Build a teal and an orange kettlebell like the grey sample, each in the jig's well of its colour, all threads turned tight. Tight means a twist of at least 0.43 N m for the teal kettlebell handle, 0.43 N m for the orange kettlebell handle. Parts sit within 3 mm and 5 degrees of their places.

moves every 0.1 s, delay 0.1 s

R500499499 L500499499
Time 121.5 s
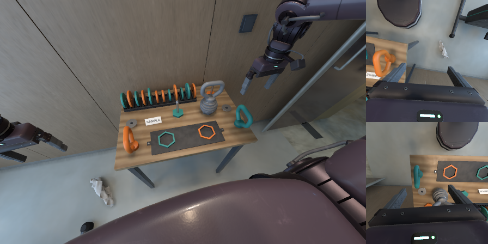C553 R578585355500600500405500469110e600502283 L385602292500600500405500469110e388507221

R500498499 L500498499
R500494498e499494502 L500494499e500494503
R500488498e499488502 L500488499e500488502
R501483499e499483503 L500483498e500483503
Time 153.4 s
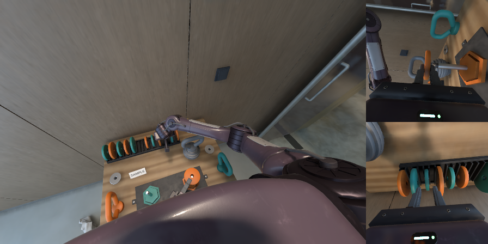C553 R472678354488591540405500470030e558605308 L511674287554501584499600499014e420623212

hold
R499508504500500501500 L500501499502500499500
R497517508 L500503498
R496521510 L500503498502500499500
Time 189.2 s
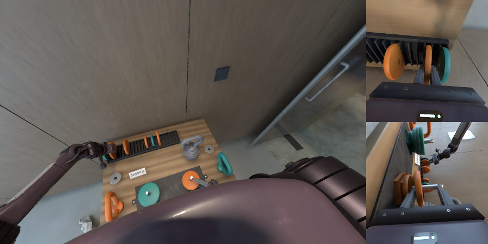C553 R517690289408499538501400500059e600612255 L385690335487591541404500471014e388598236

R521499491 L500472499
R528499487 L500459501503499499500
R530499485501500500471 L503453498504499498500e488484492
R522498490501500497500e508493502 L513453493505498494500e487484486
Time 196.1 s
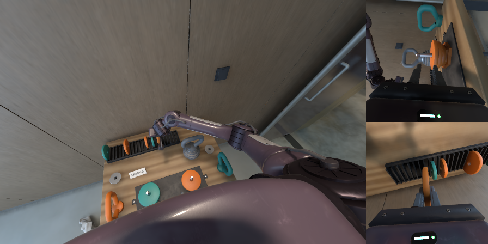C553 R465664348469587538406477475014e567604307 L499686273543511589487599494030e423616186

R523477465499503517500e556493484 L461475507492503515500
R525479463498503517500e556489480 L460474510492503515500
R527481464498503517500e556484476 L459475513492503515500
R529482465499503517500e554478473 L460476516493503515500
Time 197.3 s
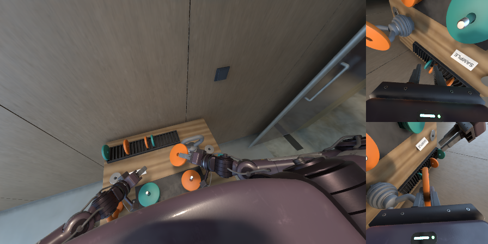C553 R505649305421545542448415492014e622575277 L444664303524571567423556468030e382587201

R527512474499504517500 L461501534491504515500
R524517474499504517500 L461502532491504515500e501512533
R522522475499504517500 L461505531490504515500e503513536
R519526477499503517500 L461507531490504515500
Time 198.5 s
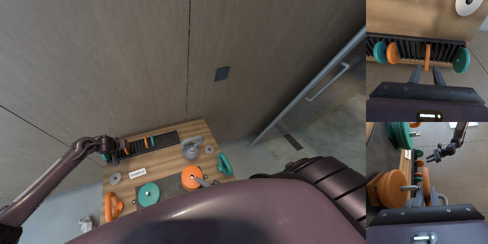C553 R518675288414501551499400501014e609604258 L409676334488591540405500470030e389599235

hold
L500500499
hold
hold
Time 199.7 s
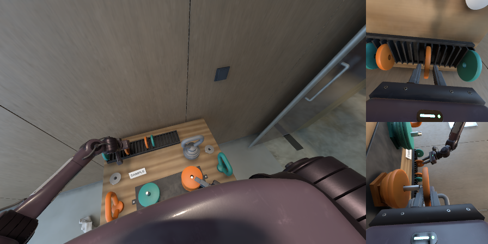C553 R518678288414500551500400500014e607606256 L407689340487591540405500470030e394603240

R500501499 L498509503
R499500499 L499505502
hold
R500497499
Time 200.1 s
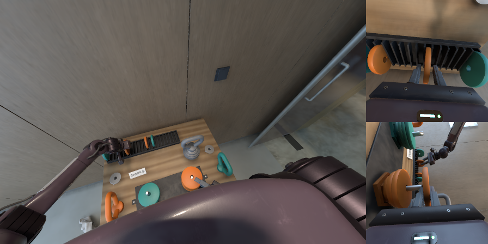C553 R517679288414500551500400500014e606607256 L406692342487590541405500470030e396604242

hold
R500500499501500501510 L500499498500500500470
R500508499501500501504
R500515499
R500516499
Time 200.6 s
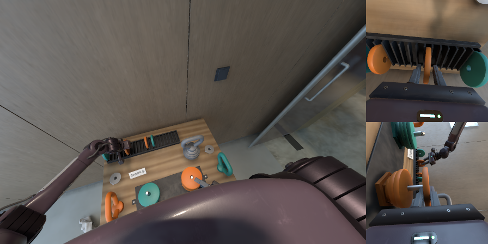C553 R518683288414500551500400499022e603610254 L406692342487591541405500470026e396604242

R500515499
R499509499500500501497 L500499499
R501502498
R510499493
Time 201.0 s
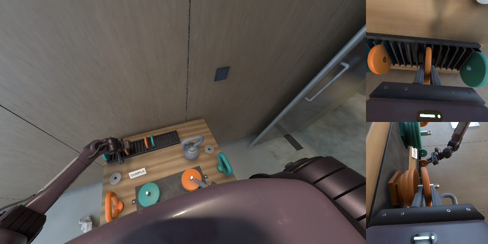C553 R518687289414499551501400500019e599613252 L406692342487591541405500470014e396604242

R521499487
R527499483
R529499482500500500507 L500497499
R528496480501499499500e509492494 L500487499
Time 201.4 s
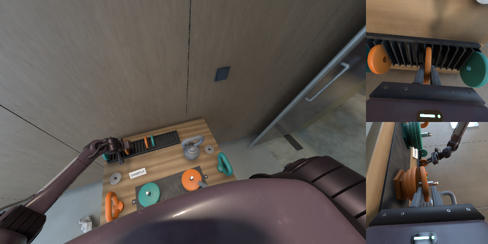C553 R525687284414499551501400499029e602611247 L407692342488591541404500470014e396604242

R523494480501498495500 L500474499e492492500
R508485484502497492500 L500464501
R493476486503496488500 L501461499502500499500
R480471491503495486500 L502463492504499495500
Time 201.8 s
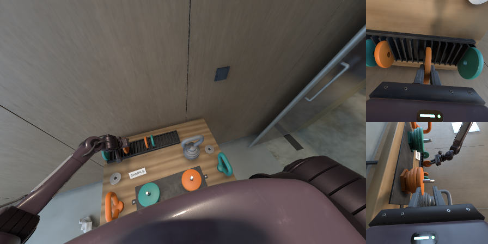C553 R531682277413507548491400497030e611601254 L406682341488591540405500470014e392600240

R471469495502493485500 L504466483507498490500
R463469501502493484500 L505473470508497488500
R459471506503493483500 L507479460508497487500
R459478515503493483500 L509485455508497487500e482476451
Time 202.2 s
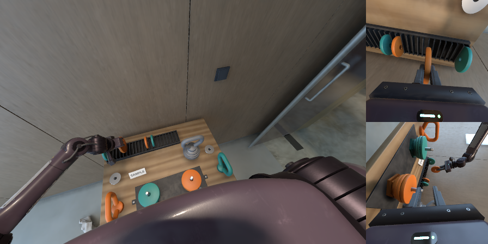C553 R515668277413529540465407491030e619588267 L409669329502587549408520467014e384595223

R461485524504494482500 L511488454508497487500e484469454
R463494532504495482500 L513490455507497487500e487465459
R465501536504497483500 L515492455507497488500e489460465
R466506539504498483500 L518493455507497489500
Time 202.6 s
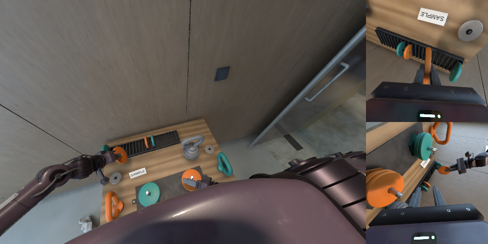C553 R498665291421549536442420482030e616590275 L414666309516580558415541466014e378579204

R466509539504498482500 L520494456506498489500
R465510538504499482500e468529522 L523494458506498489500
R464509536504500483500 L526493460506498489500
R464509534504500483500 L530492462506498489500
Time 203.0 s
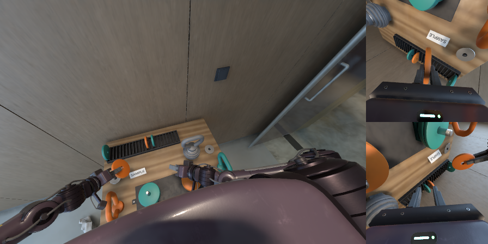C553 R482669308436566539424440477030e602603283 L424664290526571565425557468014e376563198

R463508534504499482500 L534491466507497489500
R462508533505499482500 L539491470507497490500
R462507532505500482500e438520518 L542491474506498490500
R461507531504500482500e434514516 L545492479506498490500
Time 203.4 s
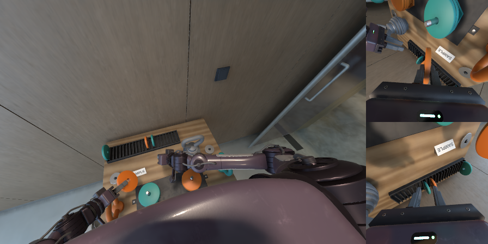C553 R467673321453577543412461473030e578614292 L438662278533562571434569470014e377564196

R461507532504500482500 L547493483506498490500
R462507531505500483500 L548494487506498490500
R463507528504499484500 L549495491507498490500
R471507523503499487500 L550496495507498489500
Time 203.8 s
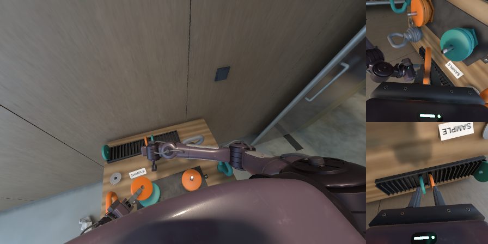C553 R447677338477584549405491470030e548615296 L461660271540549578448582475014e384578189

R481506517503500491500 L550498497507498489500
R492504508 L550501500507497489500
R499500502 L550503503507497488500e535541493
R502499500500500500500 L549506506508498487500e537540498
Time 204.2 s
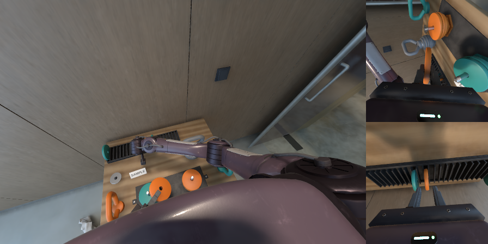C553 R442679342484585551405500470030e537612297 L482662272543534584464591481014e398597183

L547508509508497486500e540538501
L543511512508497486500
L541513515508497486500
L537516519508497487500
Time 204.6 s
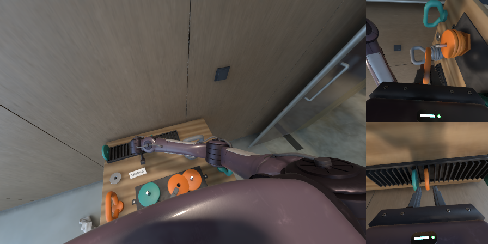C553 R441679343485585551405500470030e536612297 L501667278544515589485598491014e417613185

L532516522508498488500
L523514520506498490500
R501499499 L514511515504499493500
L507505507
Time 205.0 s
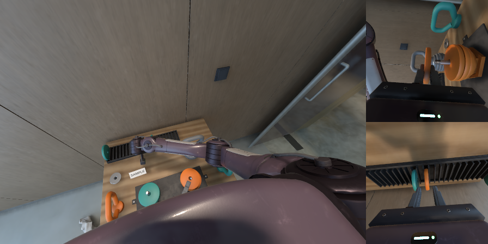C553 R441679342484585551405500470030e535612297 L511673286542502591499600499014e433622191

hold
hold
L500498498
hold
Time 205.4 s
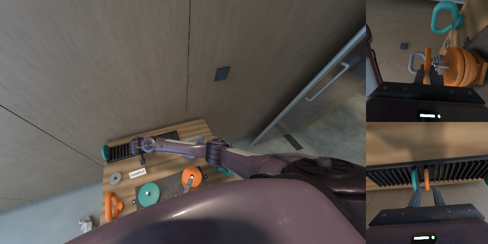C553 R441679342484585551405500470030e536612297 L512675287542501591500600499014e434622191

hold
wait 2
L501498500
hold
hold
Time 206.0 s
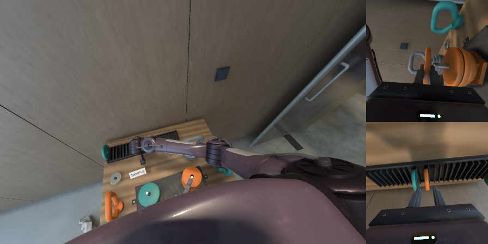C553 R441679342484585551405500470030e536612297 L512675287542501591500600499014e434622192

hold
R499508504 L502500499502500499500
R498516510500500501500 L502502499
R497520512 L501503500
R497521512 L501502500
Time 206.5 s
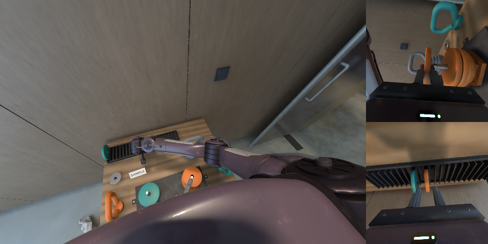C553 R440684346484585551404500470030e532611297 L512676287542500591500600500014e435622192

R497517509 L501502499502500500500
R498513507 L501502499
R499511506 L501502499
R499508505 L501502499
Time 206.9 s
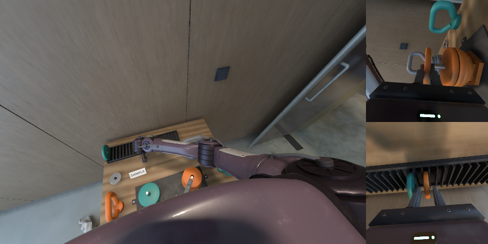C553 R439692350484585551405500470030e526609295 L513678287542499591500600501014e437623193

R500504503 L501501500501500499500
hold
hold
hold
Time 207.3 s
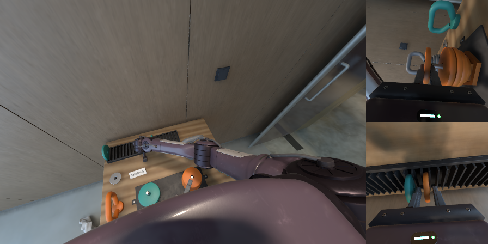C553 R438694351484585551405500470030e524608295 L512679287542499591500600500014e437623193

hold
hold
hold
R502499499
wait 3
R501499499500500500470 L501509499501499500510
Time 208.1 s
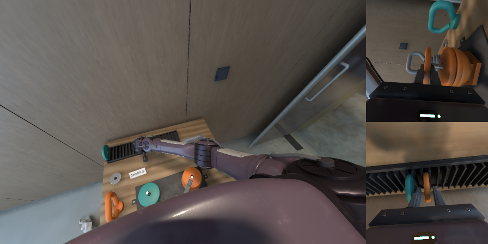C553 R439694351484585551405500470030e524608295 L512679287542499591500600500014e437623193

L501517499501499500508
L501512500501500500500
hold
hold
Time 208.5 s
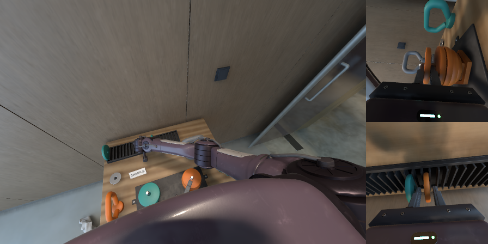C553 R439694351484585551405500470029e524608295 L513684287542499591500600501023e441624195

R501497500 L500502497
R501486500 L495501488
R500473499 L490501477
R500465498501500501500e515499511 L487501468
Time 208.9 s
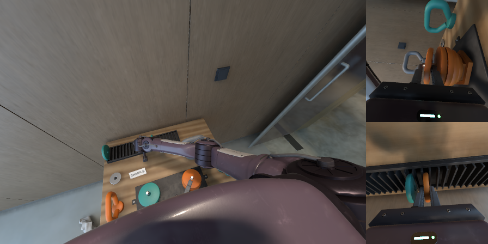C553 R439689350484585550405499470014e527609295 L510684283542499591500600501022e439623191

R502461496501500503500 L487500468500500500507
R505460492499501508500 L484495479499500503500e480492490
R511463487498502513500 L478493490497501506500
R519469482498502516500 L468488501494501510500
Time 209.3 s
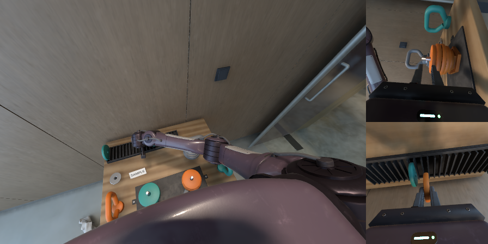C553 R441673348475584549405489472014e541612299 L503682275542503591496600498029e430619187

R525474478498503517500 L459482506491500513500
R528478474498503517500 L454480509491500514500
R530479471498502517500e556502489 L453481510491501515500
R533481469498502517500 L452481511491501515500
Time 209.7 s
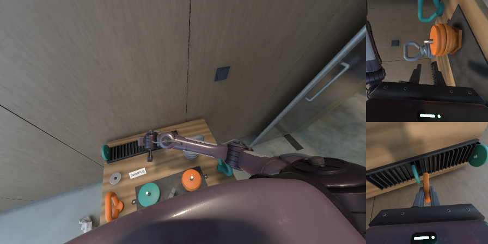C553 R453664337457577547410464476014e565616293 L483674279540525588474595485029e408607184

R534482469498502517500 L452482513491501515500
R535482470497502517500 L452485515491501516500
R536481471497503518500 L452488517491501516500
R536481472498503517500e552476483 L451491519491502515500e468468518
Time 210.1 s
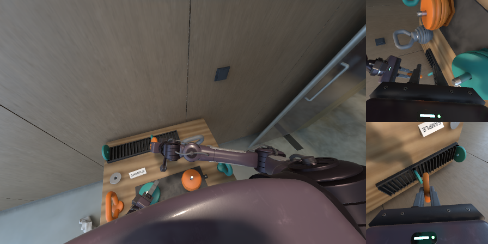C553 R468656324440566546421441481014e590611285 L461668285533546582452583472029e391593188

R537481472498502517500e548471484 L451494521491503515500
R537483473498502517500e544468482 L451498522491503515500
R537487473498502517500 L452500523491503515500
R537492474498503517500 L452501524491504514500
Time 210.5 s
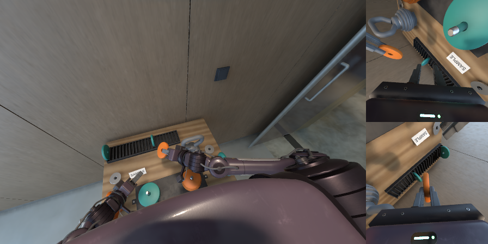C553 R482650314428552546436425485014e610597277 L441667294525562575436568465029e381581196

R537497474497503517500 L451502523491505514500
R537503474497502517500 L450503523491505514500
R536509475498502517500 L450502522491505514500
R535516475498503516500 L451502522491505514500
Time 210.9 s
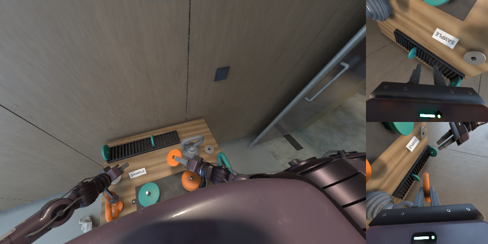C553 R501651301418532547460409492014e619585271 L417668307514577562419545463029e378578202

R534519475497503517500 L450502521491505514500
R532523476497502517500 L451503521491505514500
R530527478498502517500 L450503521490505514500
R523530482498502516500 L452506521490506514500
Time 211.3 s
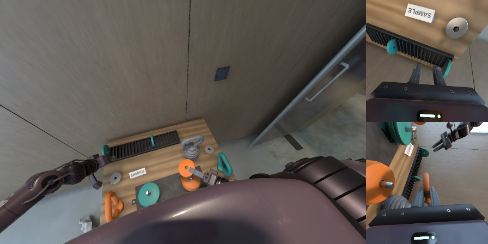C553 R515662291414513549483401497014e619590264 L394669317501586550409521465029e379584211

R515532487498502514500 L454509521491506514500
R503527495498502510500 L466513517493504512500
R494520500499501506500 L479514513495502508500
R494509502 L490509506497501505500
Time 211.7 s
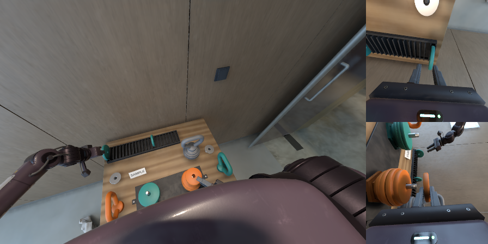C553 R518674288414501551499400500014e611602255 L378675325489591541405502470029e382590223

R498502501500500502500
hold
L502499498
hold
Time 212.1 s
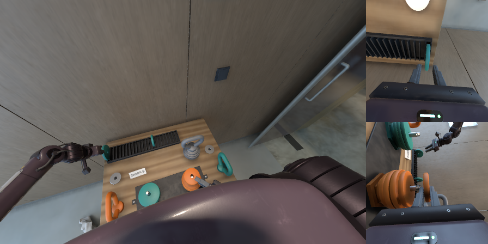C553 R518675289414501551500400500014e610603254 L378676325487591540404500470029e382591224

hold
hold
R500498499
hold
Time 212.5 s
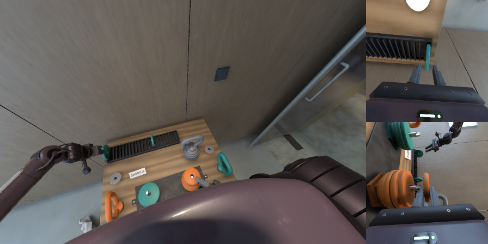C553 R518675289414501551500400501014e610603254 L378676325487591540405500470029e382591224

hold
hold
L500499499
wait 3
R501501499 L499508502
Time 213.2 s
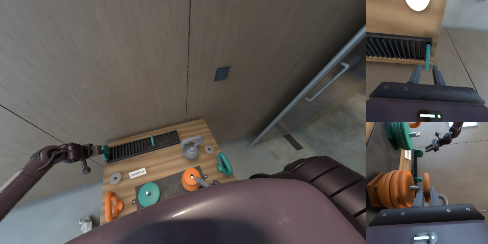C553 R518675289414501551499400501014e610603254 L378676325487591540405500470029e382591224

R502503498501500501500e495506500 L497517506501500500500
R502504499 L496522509
R500503499501500501500 L497522509
R500502500 L498518508
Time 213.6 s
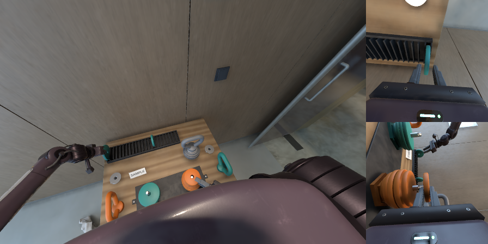C553 R518677288414500551500400500014e609605254 L376686329487591541405500470029e385595229

R500502499 L498514506
R501503499 L498511505
R501503499 L499509503
L500505501
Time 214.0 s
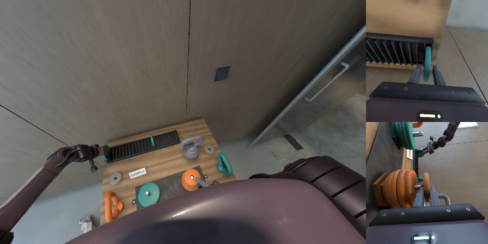C553 R518679288414500551500400500014e607606253 L375691332487590541405500470029e388598233

R500499499
hold
R501498499501500502500
hold
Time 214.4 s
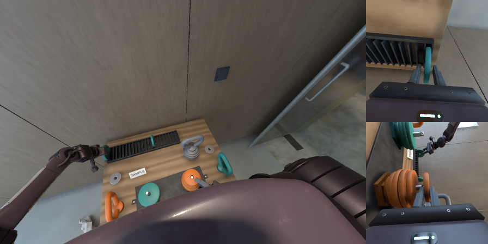C553 R518679288414499551501400499014e607606253 L375691332487590541405500470029e388598233

hold
R500502499500500500510 L500499499500500500470
R500505499500500500508
R500503499
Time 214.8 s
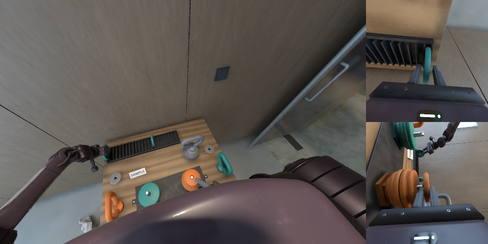C553 R518681288414500551500400500014e606607253 L375691332487590541405500470029e388598233

hold
hold
R502501498 L501497500
R511500493 L500486500e494493499
